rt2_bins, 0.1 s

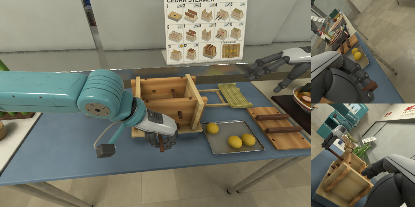R 483 -377 257, 8 40 -91, 18 90 41, 96, tips 15 -12 123, 24 101 126, 7 106 126. L 363 -41 151, 3 -3 -100, -4 100 -3, 7, tips 15 -36 124, 25 -58 125, 6 -59 125. Base. Head -5 45. Camera 177 -8 499, 71 -7 -70, -9 -100 0

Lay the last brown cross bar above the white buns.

0 128 128 128 128 128 128 0 128 128 128 128 128 128 128 128 128 140 128 128 128 128 128 255 128 128 128 128 128 128 128 128 128 128 128 128 128 128
